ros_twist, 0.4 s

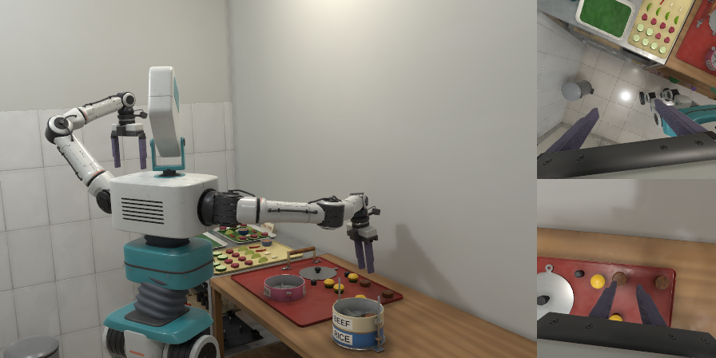R 564 -493 904, 11 -9 -99, -57 -82 1, 44. L 299 395 1285, 0 0 -100, 0 -100 0, 128. Base. Camera -1226 -1109 1568, 86 49 -17, 49 -87 -3

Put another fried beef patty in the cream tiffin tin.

right_twist: {linear: {x: 0.056, y: 0.021, z: -0.033}, angular: {x: 0.00, y: -0.01, z: 0.06}}
right_gripper: {position: 0.044}
left_twist: {linear: {x: 0.000, y: 0.000, z: 0.000}, angular: {x: 0.00, y: 0.00, z: 0.00}}
left_gripper: {position: 0.128}
cmd_vel: {linear: {x: 0.000, y: 0.000}, angular: {z: 0.000}}
